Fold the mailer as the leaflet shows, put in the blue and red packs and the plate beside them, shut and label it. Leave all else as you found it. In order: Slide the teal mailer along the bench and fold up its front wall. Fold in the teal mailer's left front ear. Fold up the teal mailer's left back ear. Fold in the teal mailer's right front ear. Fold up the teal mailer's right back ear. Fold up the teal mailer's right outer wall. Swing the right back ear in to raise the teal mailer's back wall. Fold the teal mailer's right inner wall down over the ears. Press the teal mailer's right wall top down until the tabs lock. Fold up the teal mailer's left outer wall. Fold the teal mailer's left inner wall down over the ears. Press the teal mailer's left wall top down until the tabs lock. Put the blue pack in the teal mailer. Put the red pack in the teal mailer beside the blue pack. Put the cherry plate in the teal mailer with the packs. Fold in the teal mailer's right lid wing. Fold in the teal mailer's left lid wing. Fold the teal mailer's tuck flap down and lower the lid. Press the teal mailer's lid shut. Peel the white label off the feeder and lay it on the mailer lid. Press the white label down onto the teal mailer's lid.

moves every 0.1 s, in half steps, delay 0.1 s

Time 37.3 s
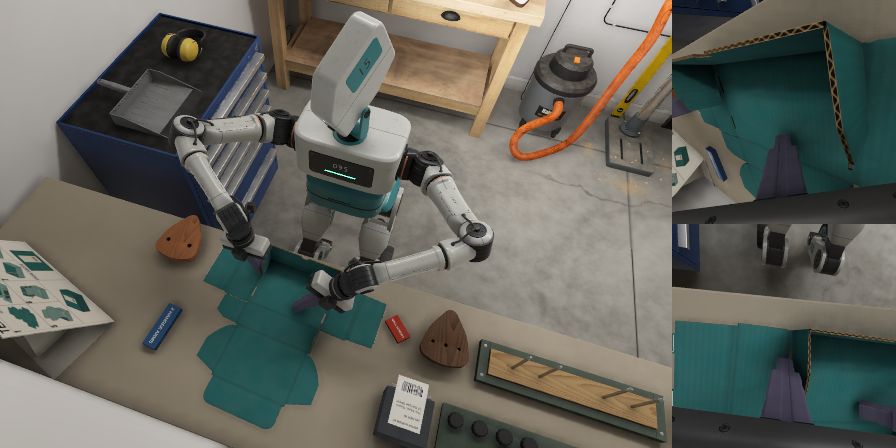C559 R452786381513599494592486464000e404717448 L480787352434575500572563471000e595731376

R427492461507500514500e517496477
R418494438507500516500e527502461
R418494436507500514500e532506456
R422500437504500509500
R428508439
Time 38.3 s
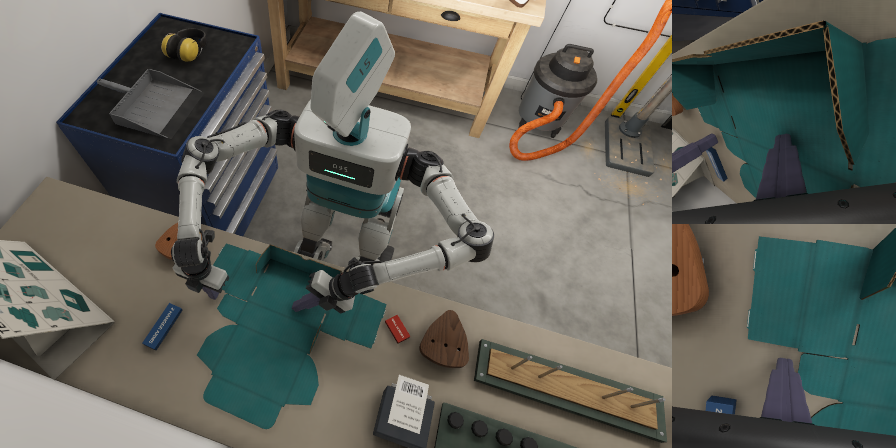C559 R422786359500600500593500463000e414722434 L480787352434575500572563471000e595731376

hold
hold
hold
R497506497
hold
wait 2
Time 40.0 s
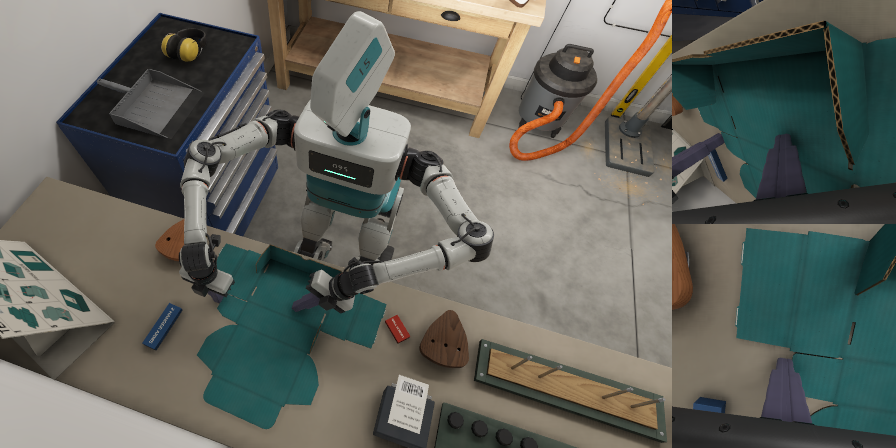C559 R424789358499600500593501463000e416723432 L480787352434575500572563471000e595731376

R512476491
R517472489
R523468487
R533468483
R544472479
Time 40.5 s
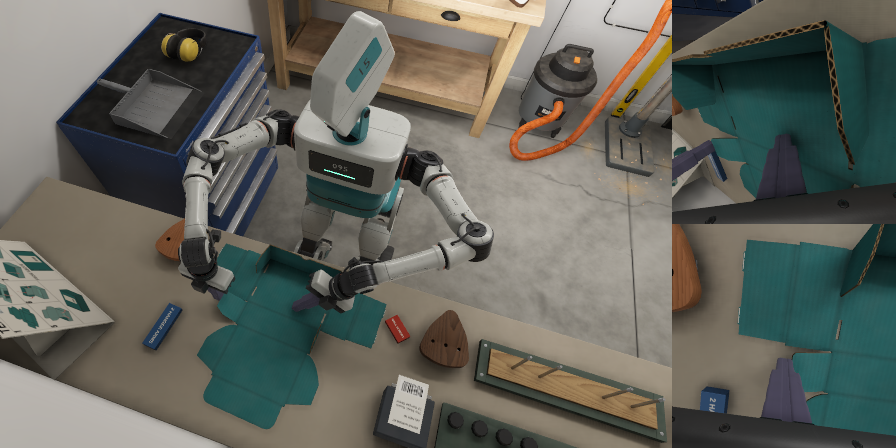C559 R427780357498600500593502463000e419720431 L480787352434575500572563471000e595731376

R550480477
R558490472492498498500e524484493
R560504469485498503500e512480503
R554508471480500506500e503480505
R554522469480500506500
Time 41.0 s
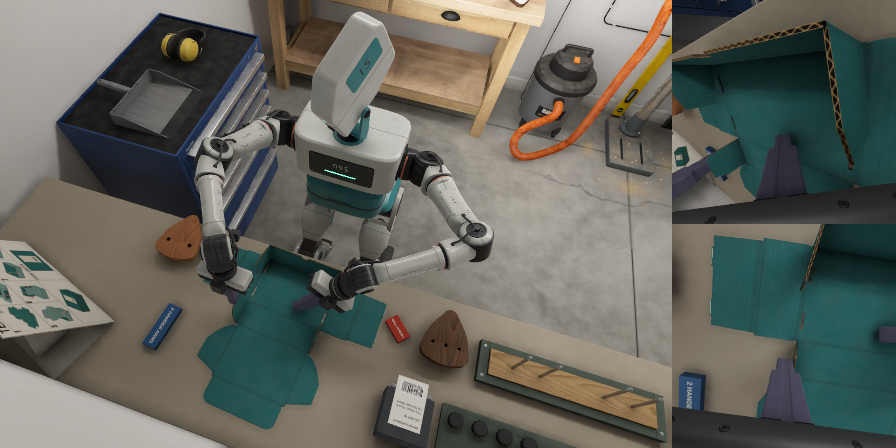C559 R440775351496600493593501463000e426716428 L480787352434575500572563471000e595731376

R547534472482500506500
R538542476482500506500
R524544483485500505500
R513538489487500503500
R504528493
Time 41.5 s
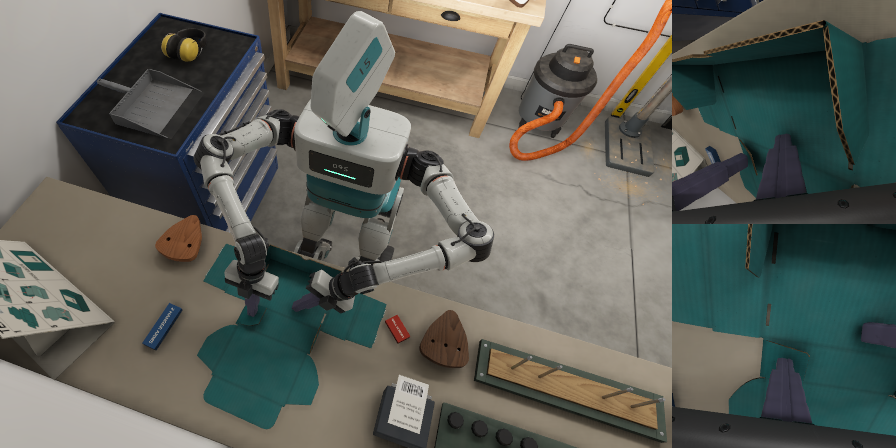C559 R451784346490597476593501463000e426715429 L480787352434575500572563471000e595731376

R501512494
R501476494500498500500
R502442500
R500450543507500497500
R490482588518502494500e463474545
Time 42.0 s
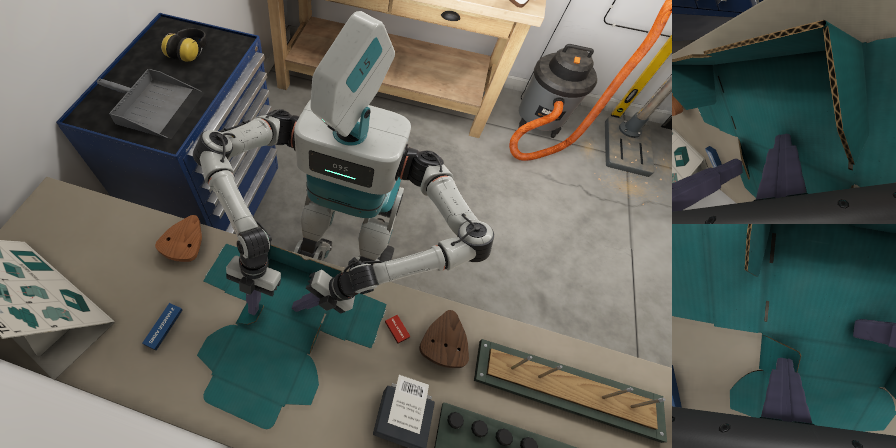C559 R452778347489596474593501464000e425712431 L480787352434575500572563471000e595731376

R463500600523500491500e447486552
R434504594527500490500e439502552
R412508583527500490500e440514548
R397510573525500491500e441520550
R391516572518500494500e439522560
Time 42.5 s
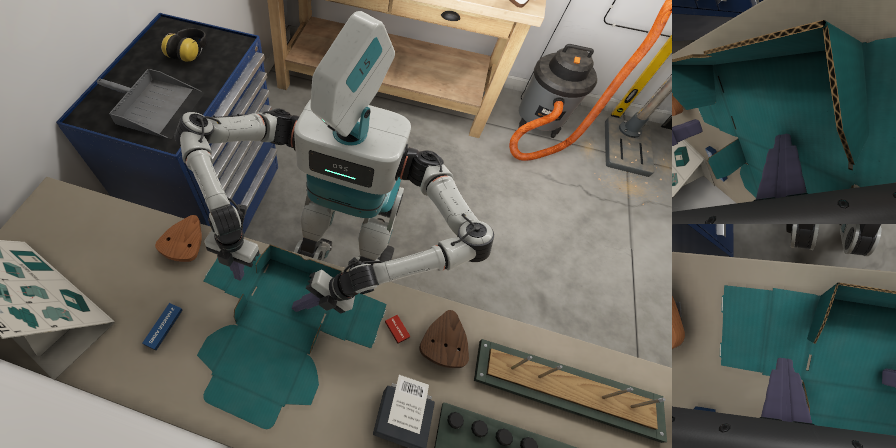C559 R437777373497600494593500464000e411710444 L480787352434575500572563471000e595731376

R394520570509500496500e441522571
R408524563504500499500e450522569
R427530549e461522555
R456534529
R483534513
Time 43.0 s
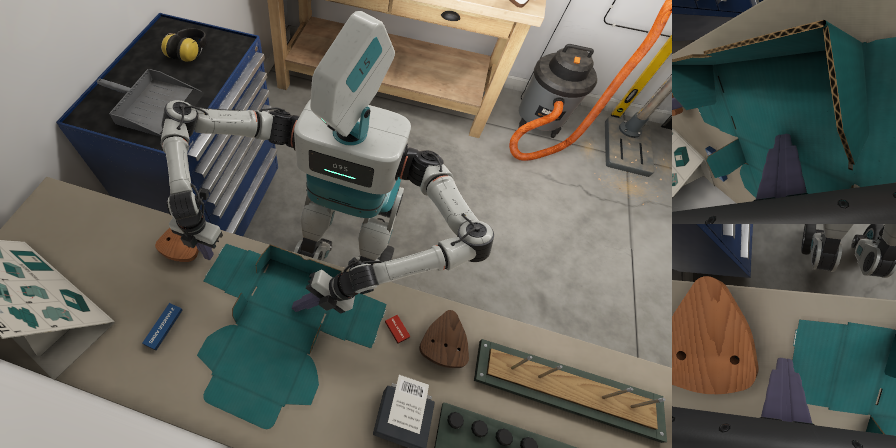C559 R413783390500600499593500463000e396717462 L480787352434575500572563471000e595731376

R496522501
hold
R499504496
hold
R499506496
R503516495 L498542498
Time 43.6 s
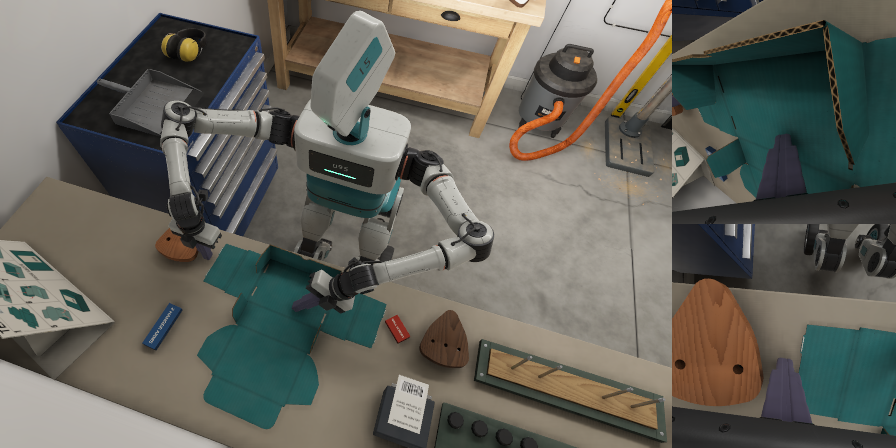C559 R412786391500600500593500463000e395719464 L480787352434575500572563471000e595731376

R506526493 L498546498
R508520492
R508508492
R510506492
R510506492
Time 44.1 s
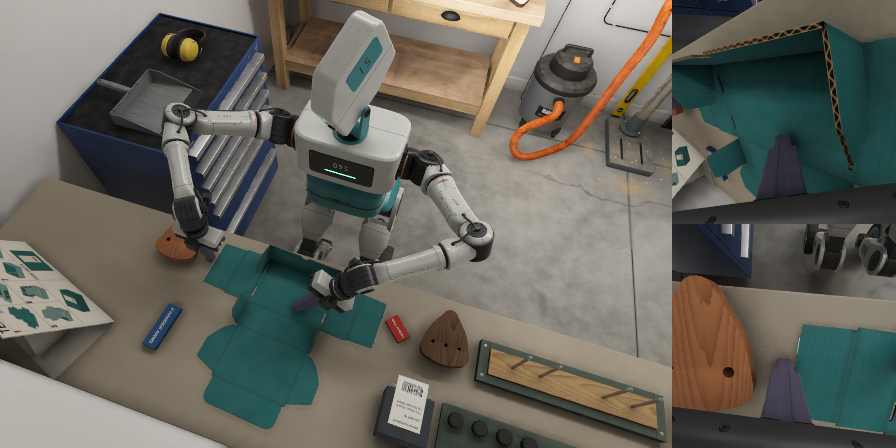C559 R414789390499600500593501463000e395719462 L480787352434575500572563471000e595731376

R508502492
R506494493
R504484493497500493500
R508478492494500488500
R512472491492500482500
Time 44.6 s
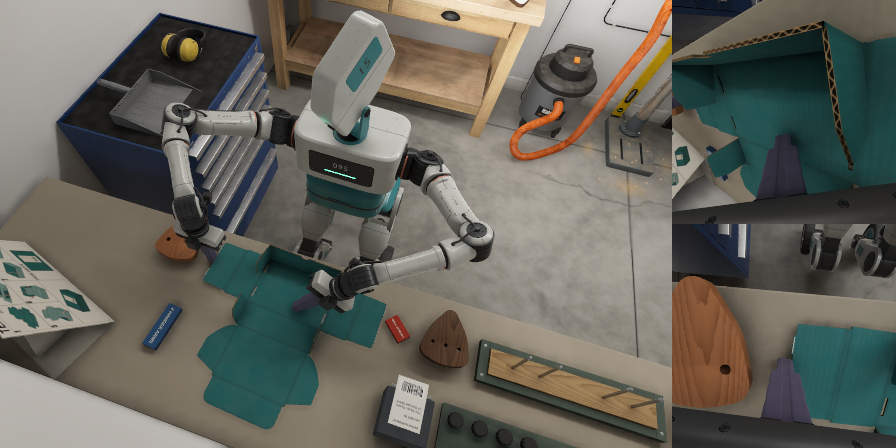C559 R415786390502600499593498463000e395719462 L480787352434575500572563471000e595731376

R517470487490500479500
R531468482490500479500
R542470479490500479500e501494504
R553482473492498482500
R562500471493498484500
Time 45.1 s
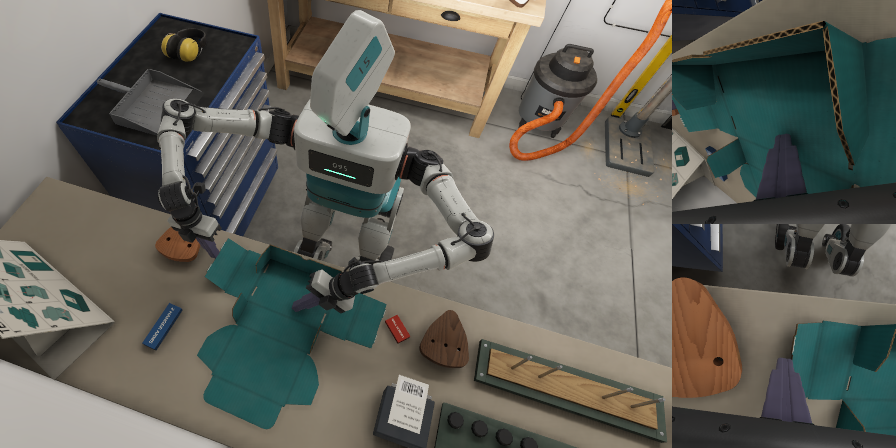C559 R421777387518598491591480464000e394719466 L480787352434575500572563471000e595731376

R553518473
R544532479
R517544489506500510500
R490552500512500521500
R484548500513500525500
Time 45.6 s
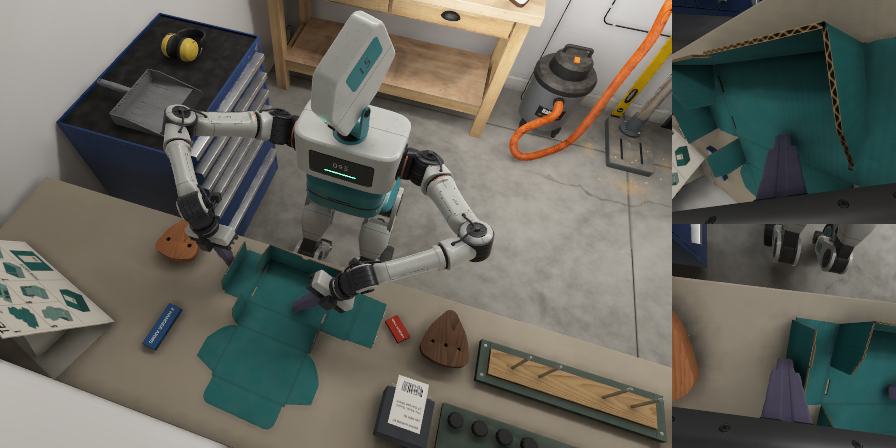C559 R431783383517598492592482464000e396719460 L480787352434575500572563471000e595731376

R492540498511500523500e526482465
R506522493507500516500
R517510489503500505500
R517506489
R510502490497500493500
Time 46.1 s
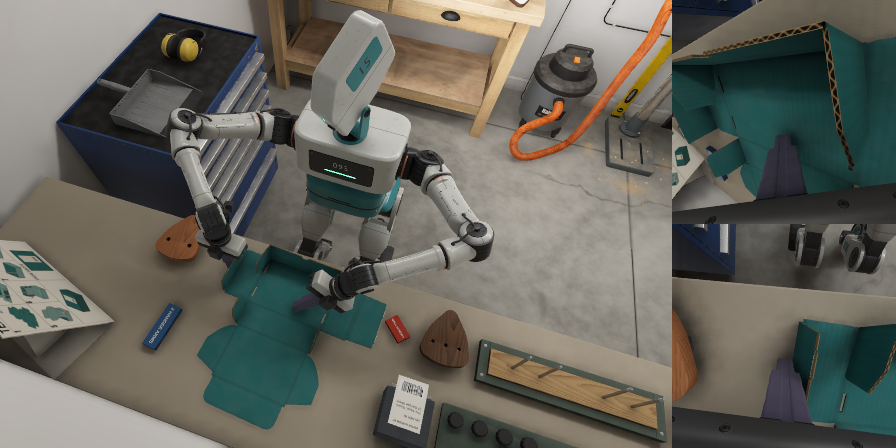C559 R431789383502600499593498463000e401716453 L480787352434575500572563471000e595731376

R510494492492500482500
R512486491486500470500
R517478489481500457500
R522472486477500448500
R528468484474500441500
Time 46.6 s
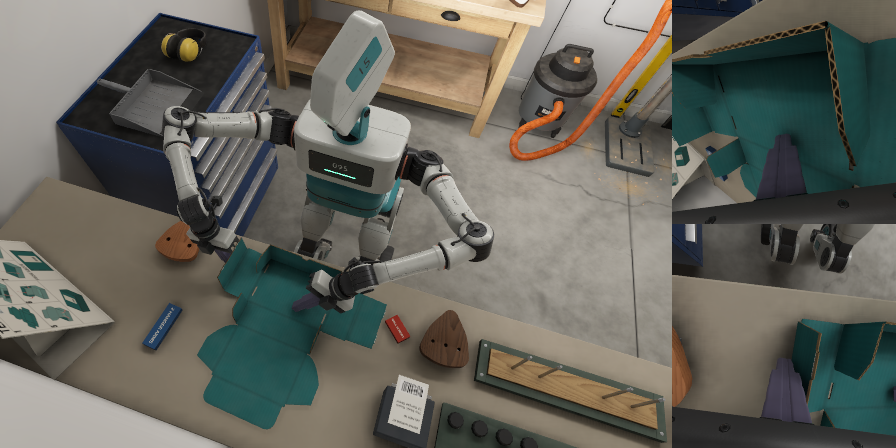C559 R433785383526596488589472465000e395721460 L480787352434575500572563471000e595731376

R537464480472500440500
R546468478477500448500e480540532
R546470478484500462500e490524516 L500548498501500494500
R547472476491500477500e501504496
R547478476e506492481
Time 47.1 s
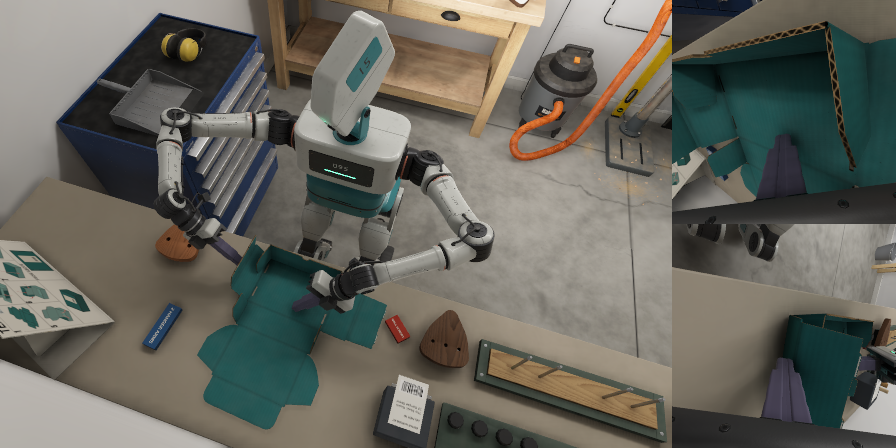C559 R443776379563572471567431474000e388732472 L480787352433575500571564471000e595731376

R535486481
R511494488500502500500
R470502489501504506500
R434508483501504513500
R409512457501508523500
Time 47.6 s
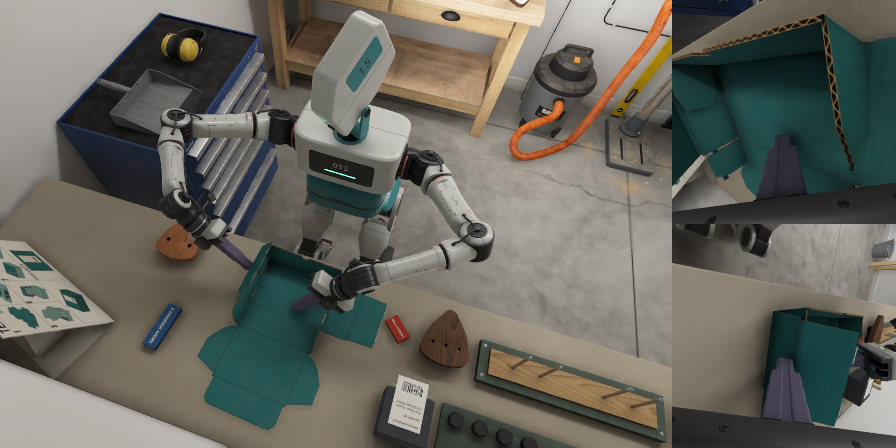C559 R445773376561573470569432474000e389731469 L480787352433574500571564471000e595731376

R403516431500510535500e525468454
R418514408502512548500
R439512390499512557500
R469516374498512563500
R499520370496510565500e608454387
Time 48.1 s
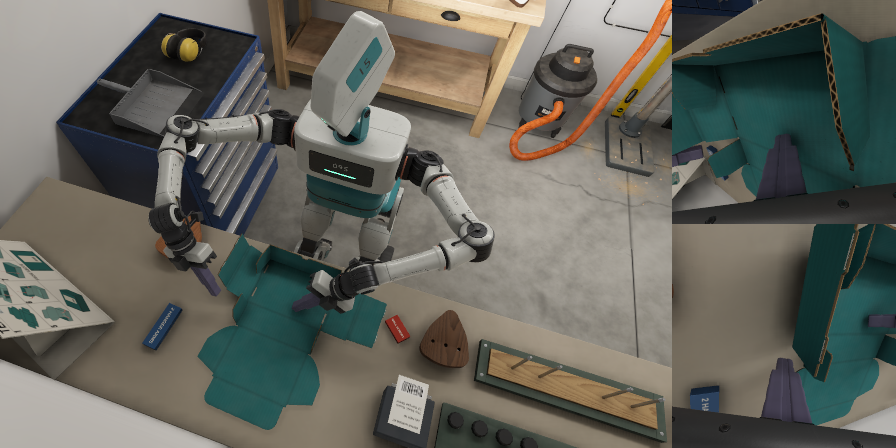C559 R425775354525591466587464467000e398722454 L480787352433574500571564471000e595731376

R543518401495506560500
R573510439495504550500
R554508471495502530500
R517506487
hold
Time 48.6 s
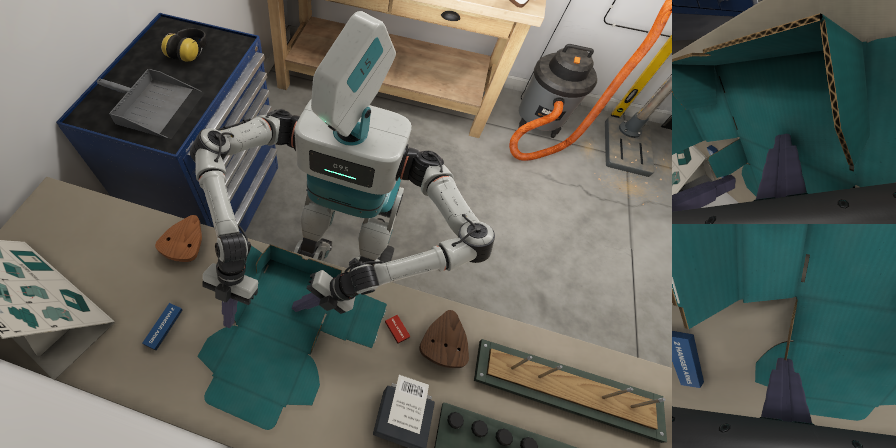C559 R437777336485591462593500464000e423713432 L480787352433574500571564471000e595731376

hold
hold
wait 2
R497508495
hold
hold
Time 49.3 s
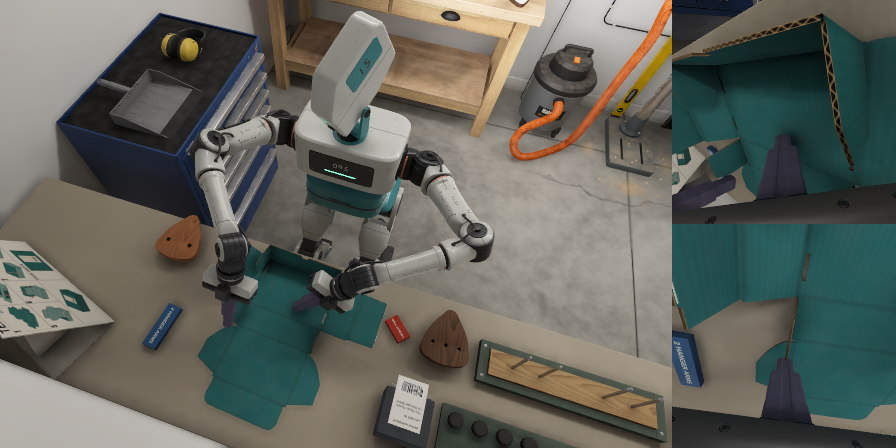C559 R436777336485591462593500463000e423713432 L480787352433574500571564471000e595731376

hold
R502504502 L500552498
R506504510502498500500 L500556498
R507496514
R506486518500500498500
R509480525501500494500
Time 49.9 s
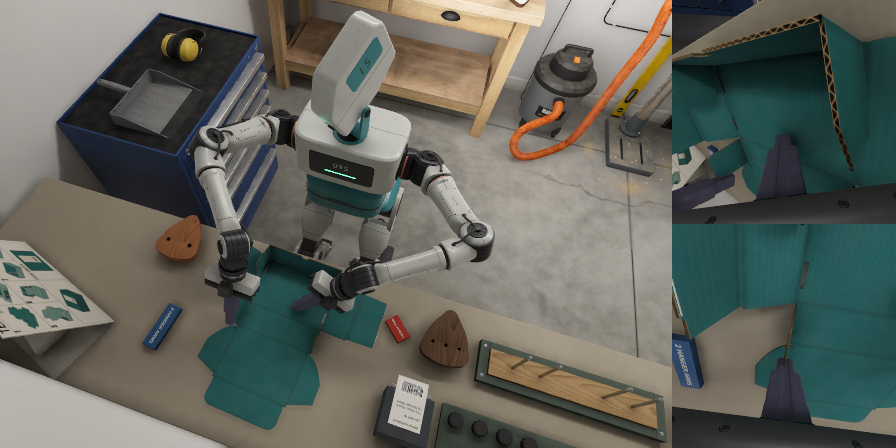C559 R438777338485591462593501464000e422711434 L480787352433574500571564471000e595732376

R513478534502500492500
R517480543503500488500
R521486552507498487500
R524500557511498488500e480486532
R527510561511498486500e480488532
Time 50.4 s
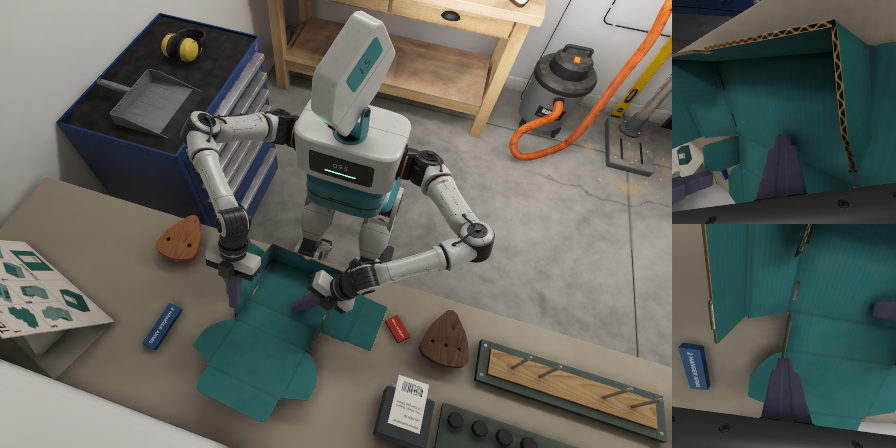C559 R441768348491591460593494464000e416707442 L480787352433574500571564471000e595732376

R529524564511500486500
R528536560511500486500
R524550548511498488500
R518556537509498490500 L498552498
R509556516506500493500 L498528498
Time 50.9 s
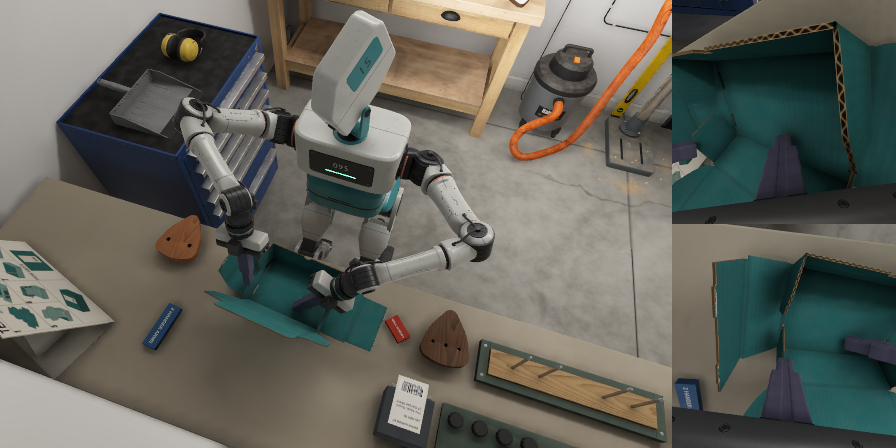C559 R448768363501593464592486465000e410705452 L480787352433574500571564471000e595732376

R500550500505500497500 L499496496502498490500
R494548492 L499444496e490460508
L497400495e495446515
R496536499 L498424500e496466509
L498476500
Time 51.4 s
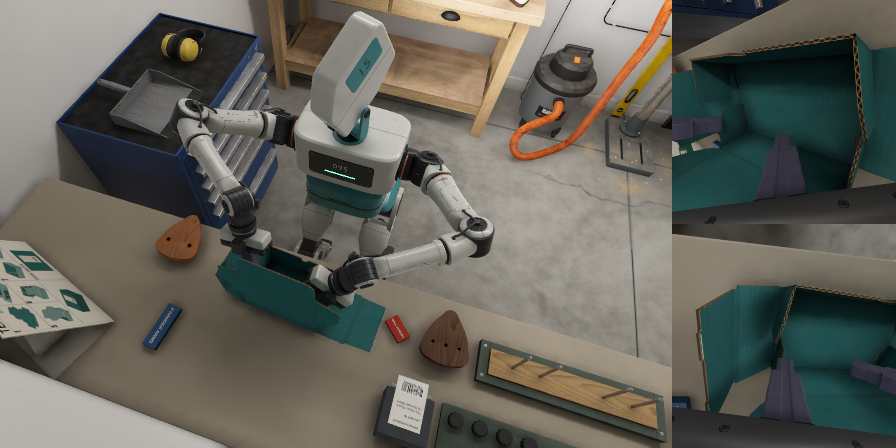C559 R451774366505594465592482465000e408707453 L480775352436576500573562472000e593725378

hold
L498504498
hold
hold
hold
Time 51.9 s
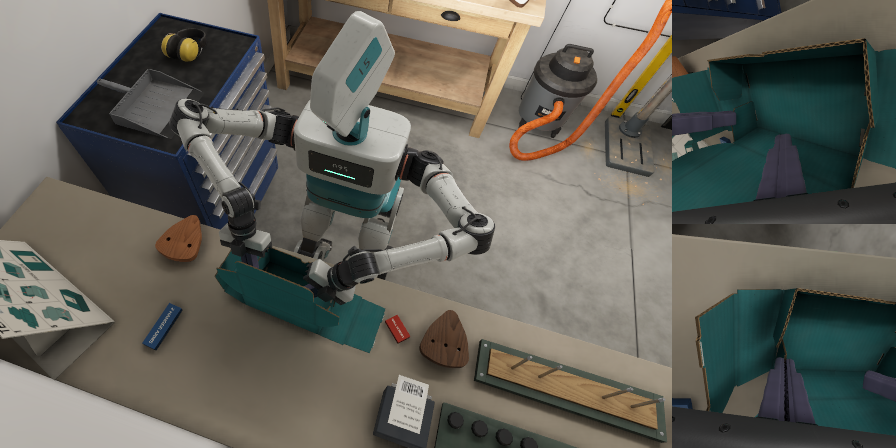C559 R451774366504594466592483464002e408706453 L479772352436577500574561472000e593724378

L500506498
hold
hold
hold
L509484498510478492540
L518464500520458486540
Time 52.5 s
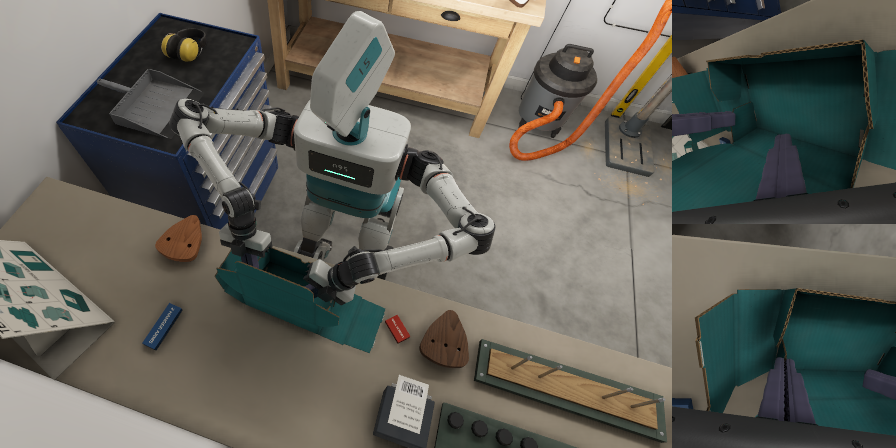C559 R451774366504594466592483464002e408706453 L480772352436577500574561472000e593724378

L525460506522450483540
L531468507522450483540e491438531
L537472508520450484536e495444532
L539476509520448484500e498454528
L540480505522448486500e494460525
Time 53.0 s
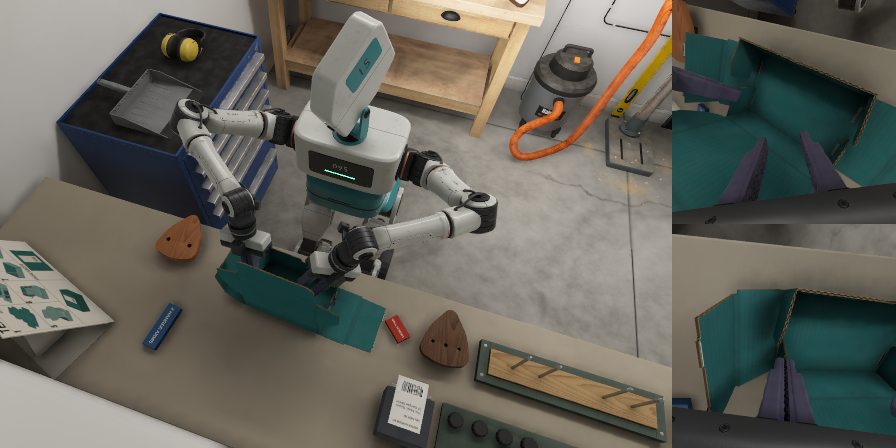C559 R451774366504594465592483464002e408706453 L487762354450586489584551519050e592709385

L541486501522448486500
L539490499520448484500
L538492494520448484500
L535498491518450484500
L533504491518450484500
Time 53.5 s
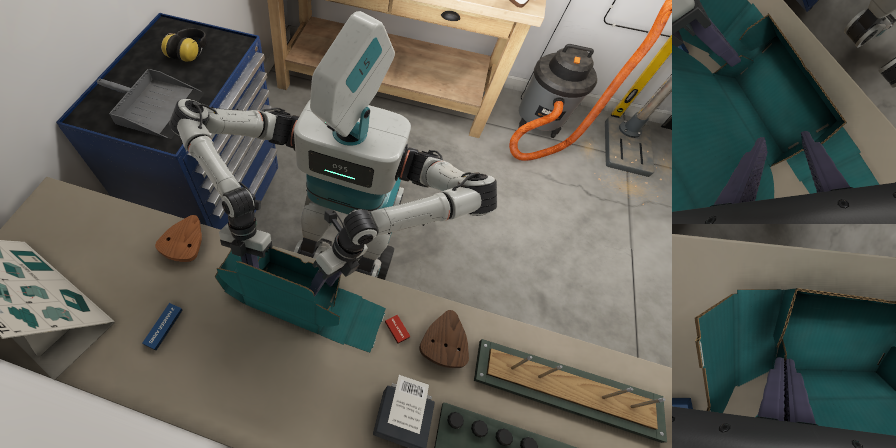C559 R451774366504594465592483464002e408706453 L499758355469594487568531567050e589700391

L529510490519448482500e463482510
L526516492517448481500e457484509
L522524495513450480500e454492504
L517534496513452480500e455498500
L509546496507470487500
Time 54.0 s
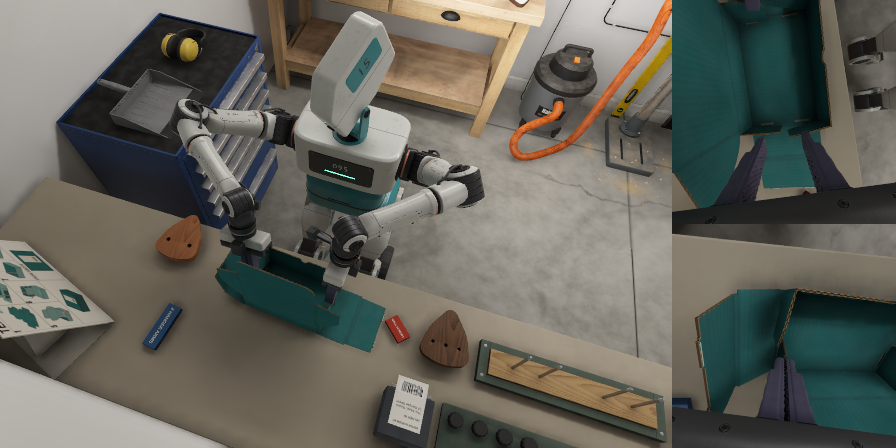C559 R451774366504594465592483464002e408707453 L506760353489599492535512593050e579696393

L499554494
L489544493500500500500
L480526489
L476520490
L479524493
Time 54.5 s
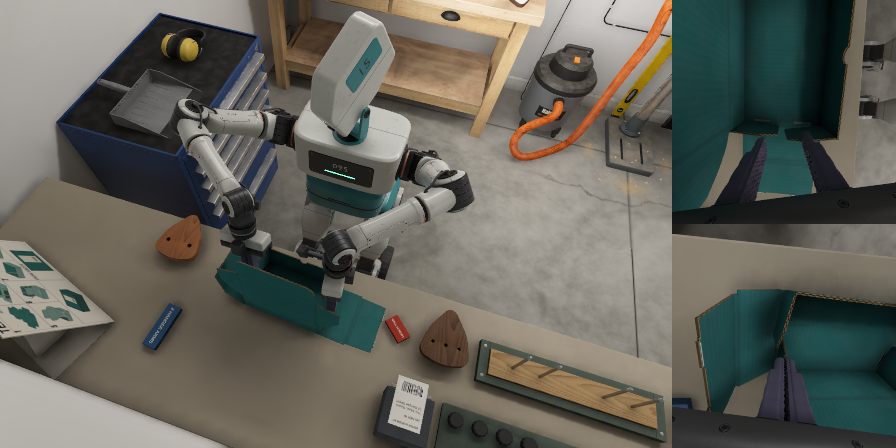C559 R451774366504594465592483464002e408706453 L507770352498600494518506598050e573698391

L486530497
L494534499
L498532502
hold
hold
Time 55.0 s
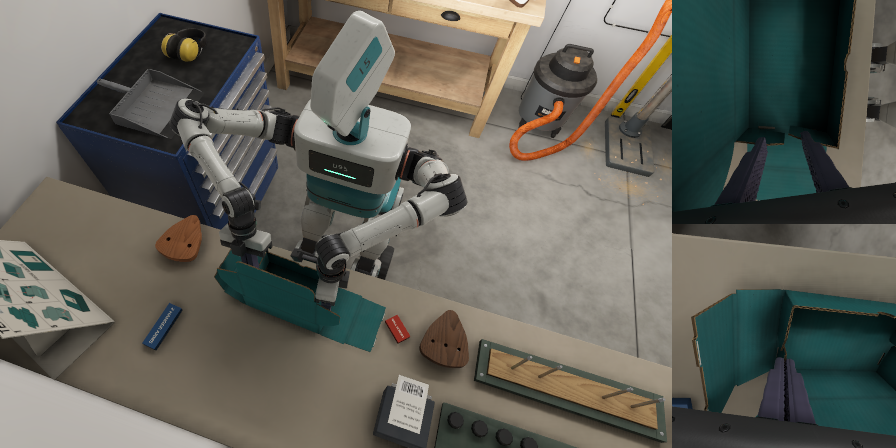C559 R451774366504594465592483464002e408706452 L503772351498600495518506598049e570700389

R500522500504498499512
R500518500
R500516500
R500508500
R500476500
R498438500503498497500e510482509
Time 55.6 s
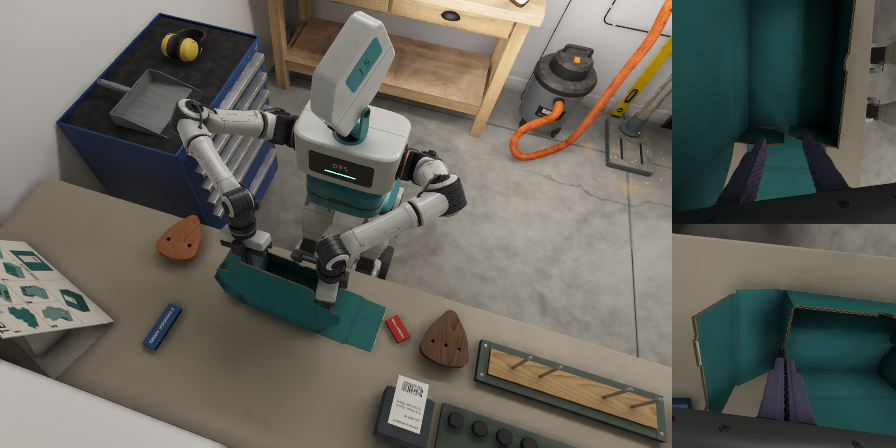C559 R450774366504594466592483464002e408707453 L503772351498600496518505598049e570700389

R483404504496500489500e493484531
R464398512492500480500e470500551
R435418524490498473500e448524566
R414448536492498472500e438546574
R406492542495496468500e437564572
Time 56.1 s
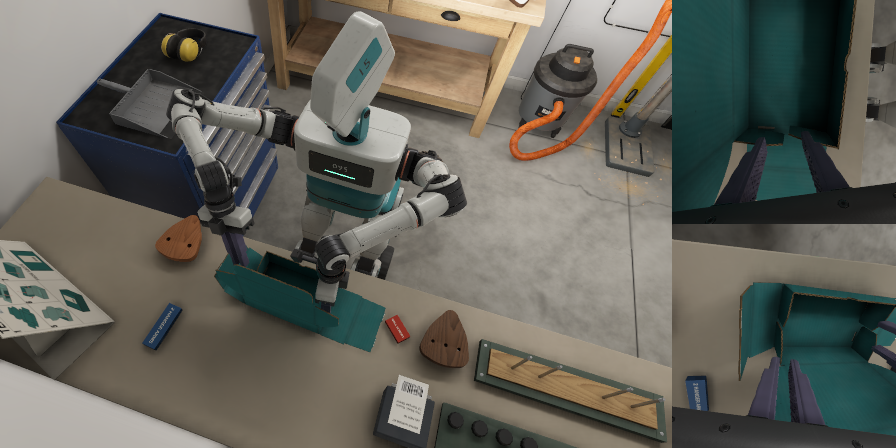C559 R443752370517591462589469466014e402706463 L503772351498600495518505598050e570700389

R412534544498492465500e442576565
R432572540502490464500
R456596531506488464500
R492608517510486463500
R520602504512488464500
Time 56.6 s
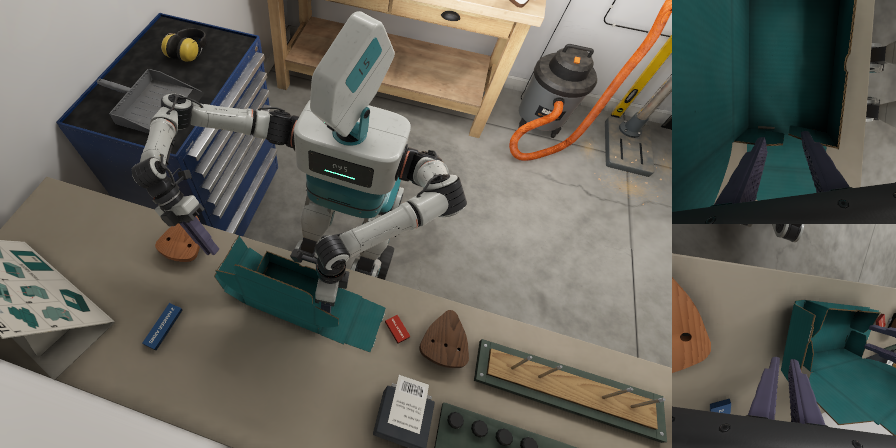C559 R422762382549579463576441473014e388727479 L503772351498600495518505598050e570700389

R519564498507494477500
R507522497502498492500
hold
hold
hold
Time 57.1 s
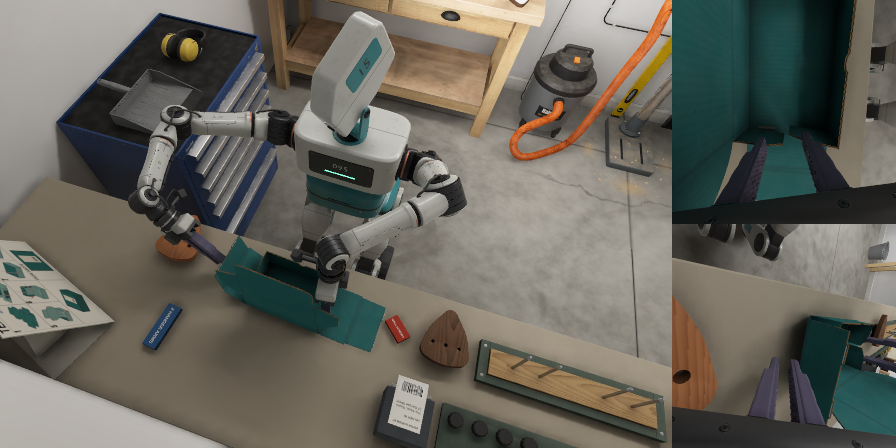C559 R425776382564570470566429474014e386735477 L503772351498600495518505598050e570700389

hold
R500502498
R502500500
hold
R498500498
hold
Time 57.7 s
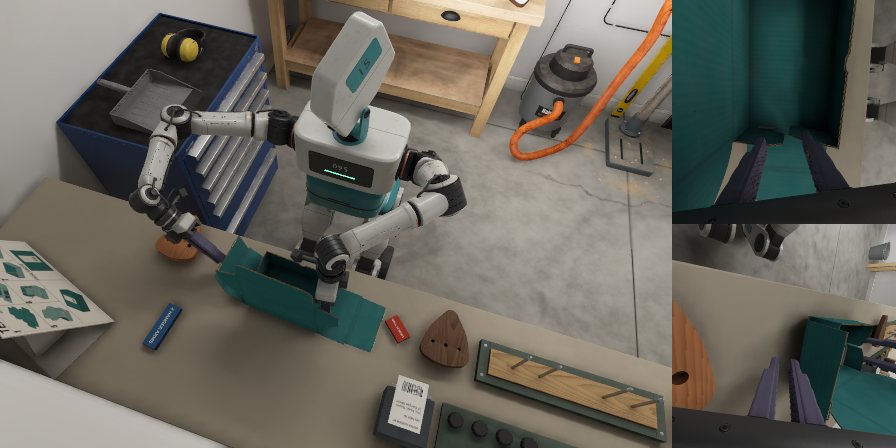C559 R426776383564571470566429474014e386734477 L503772351498600495518505598050e570700389

hold
R503502497502500500540 L498528500496500501506
R512502494500500500540e502490498 L497528497493500503500
R536500486500500498540 L497528497
R559496474499500496540 L497528497
R564490469496500491524
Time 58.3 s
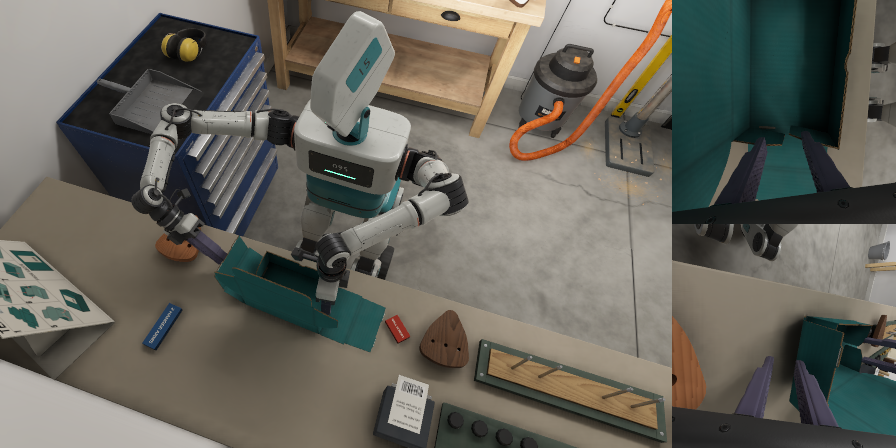C559 R430775382564570470566429474041e387733476 L503772351497600493518507598051e571700390

R560480472495500487500
R553474475499500494500
R548476478503500505500e514470473
R548482478505500515500
R546492478507502522500
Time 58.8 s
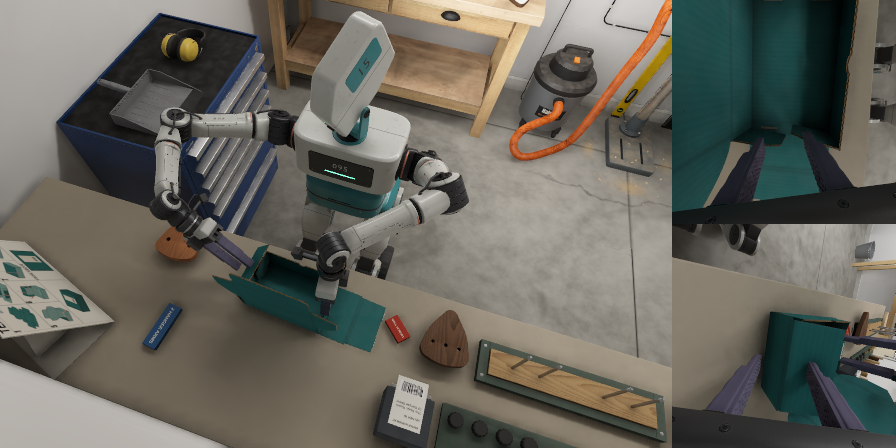C559 R445770375567567469562426475065e389730470 L503772350496600492518509598055e571699390

R544502477506504528500
R539512480507506534500
R523526487510506547500e553430457
R506536493511504558500e568422452
R490540498509506559500
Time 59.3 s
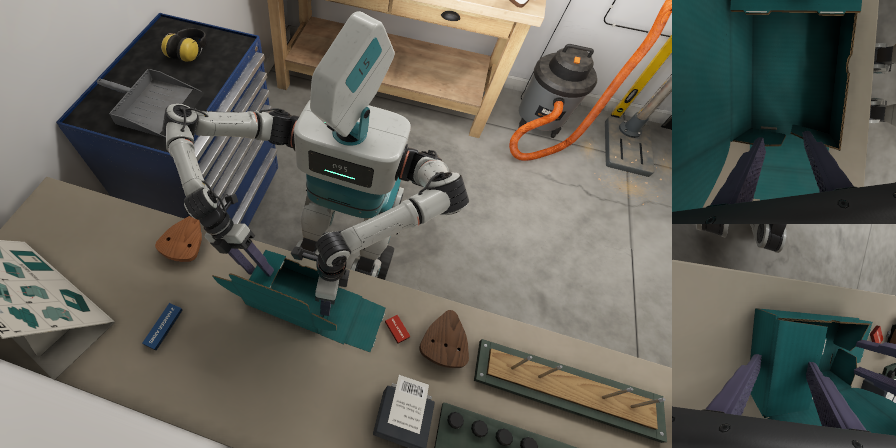C559 R456771371542587473581451468065e399715458 L503772350496600492518509598055e571699390

R484544500504506556500
R479546501495504548500
R482546500489502541500
R485536501487502530500
R487524501490502518500
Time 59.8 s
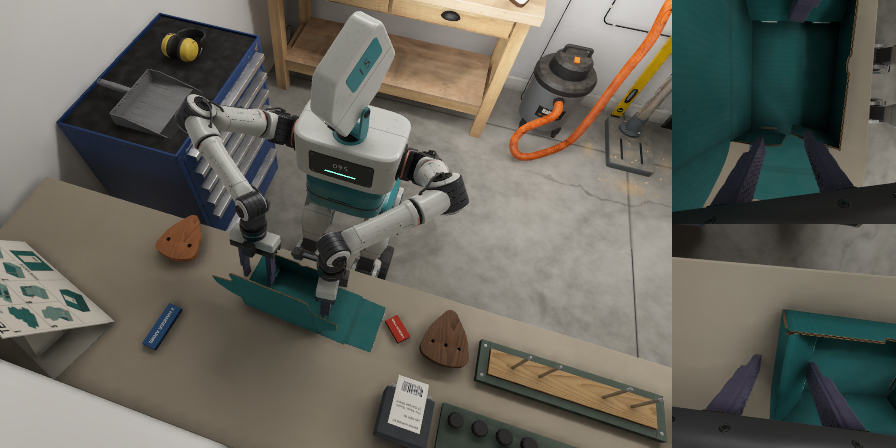C559 R453781371494595470593494463065e415700451 L503772350496600492518508598055e571699390

R492512498494500509500
R497506497
hold
hold
R498502498500500498460
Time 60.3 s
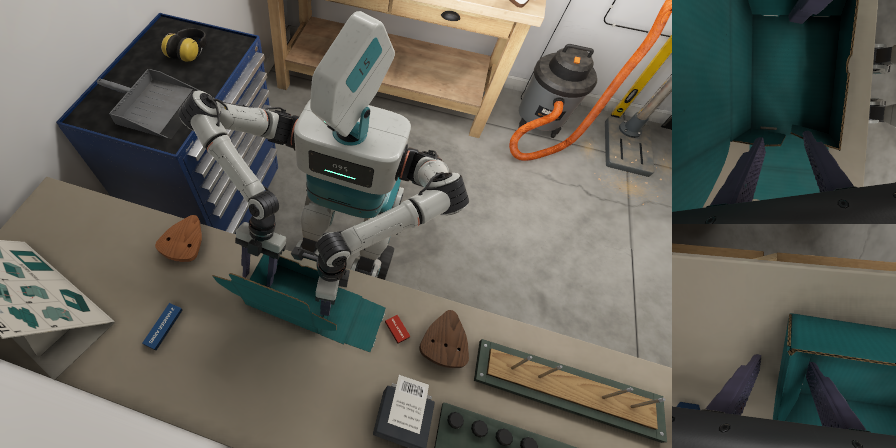C559 R451784372486593465593500463066e417698451 L503772350496600492518508598055e571699390

R498502498500500500460
R498502498502500500460
hold
R498502498500500500500
R494502499500500502460
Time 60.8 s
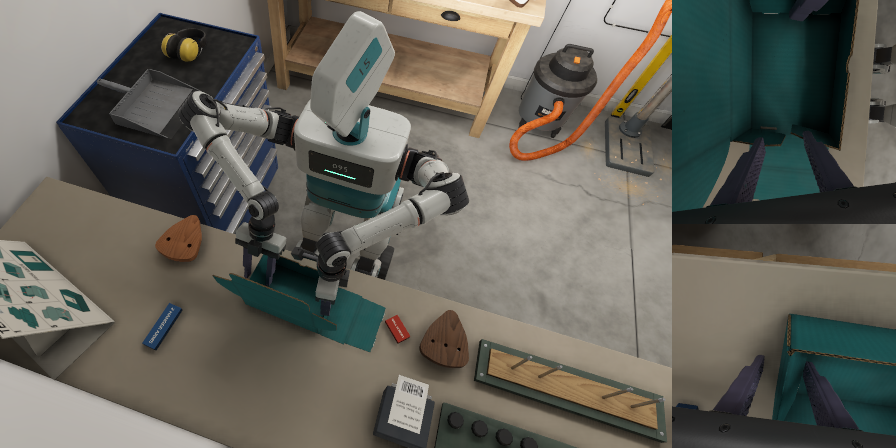C559 R452784371487593465593500464046e417698451 L502772350496600492518508598055e571699390

R490502500502502502473
hold
hold
hold
hold
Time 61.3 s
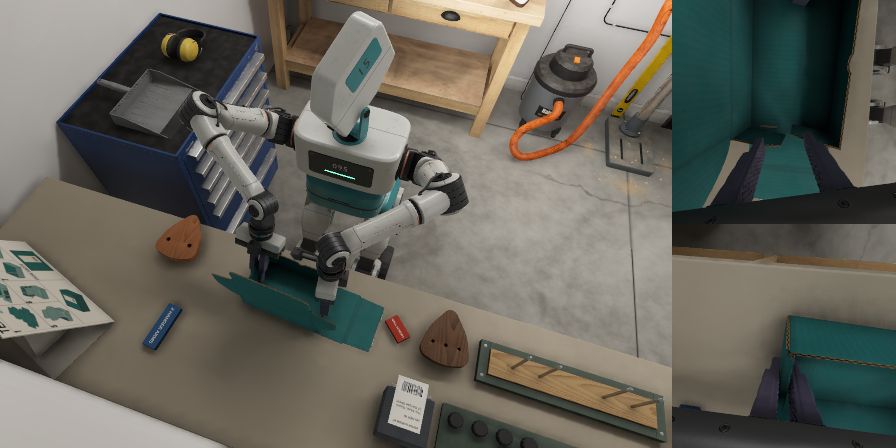C559 R451785372485593466593501462010e417698451 L502772350496600493517508598055e571699390

hold
R504498493498498498500
hold
hold
hold
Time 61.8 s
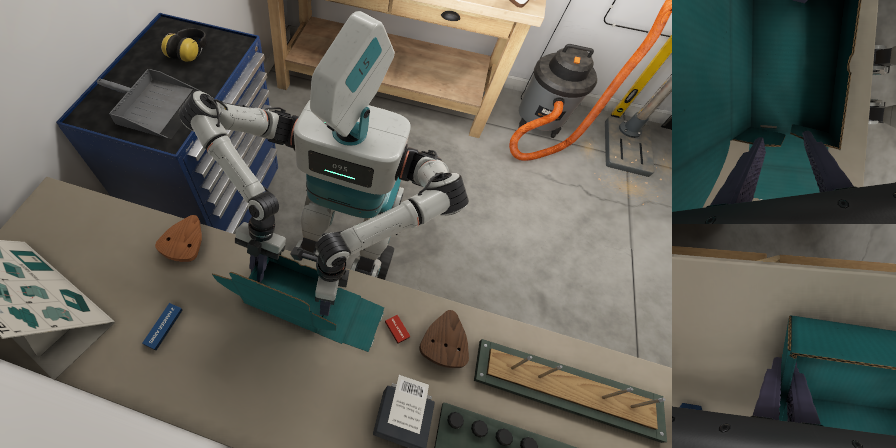C559 R451785372484593466593502463008e418698450 L502772350496600493517508598055e571699390

R506502493 L503510497
R506506493 L503474497
R503506497 L492444500499514504500
L475430509501538515500e509490506
L460442512502554519500
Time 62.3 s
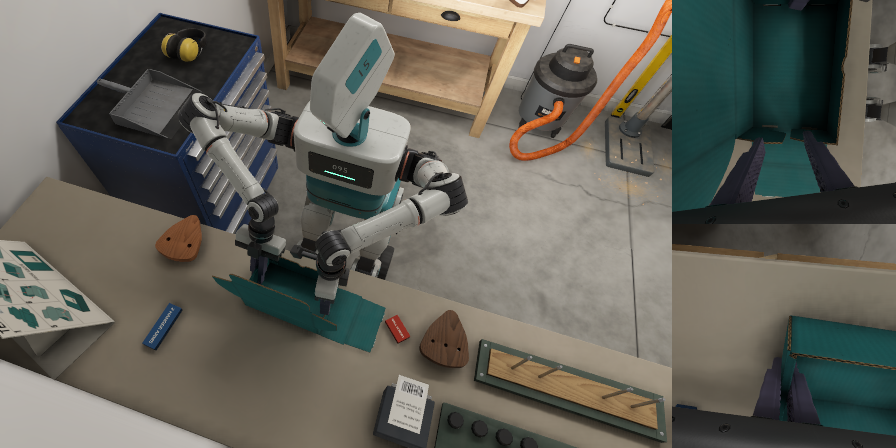C559 R451786371486593466593501463008e417699450 L502766350495600493521507597056e571699391

L448454513501558521500
L434462518499556522500
L426468520497556524500
L419474523494556525500
L413480523492554527500
